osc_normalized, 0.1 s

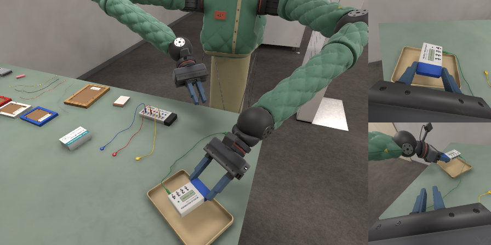R 856 31 961, 67 53 -52, 62 -79 -1, 17. L 1117 109 875, 65 -48 -59, -60 -80 0, 59. Camera 1445 188 1352, -73 -27 -62, -32 95 -3

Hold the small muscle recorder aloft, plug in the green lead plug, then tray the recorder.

[0.000, 0.000, 0.000, 0.000, 0.000, 0.000, 0.70, 0.007, -0.001, -0.005, 0.000, 0.000, 0.000, 0.18]
